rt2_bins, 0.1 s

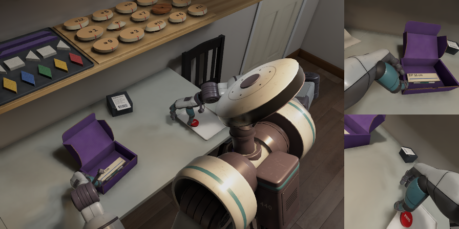R 569 -329 884, 1 0 -100, 96 29 1, 66, tips 21 15 153, 30 101 155, 6 101 155. L 577 238 882, 7 -61 -79, -96 -25 11, 24, tips 28 -35 153, 30 -78 154, 6 -81 155. Base. Camera -151 662 2087, 45 -56 -69, -73 -67 7

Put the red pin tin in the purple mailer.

0 124 112 126 128 129 131 114 128 128 128 128 128 128 128 128 128 128 128 128 128 128 128 203 128 128 128 128 128 128 128 128 128 128 128 128
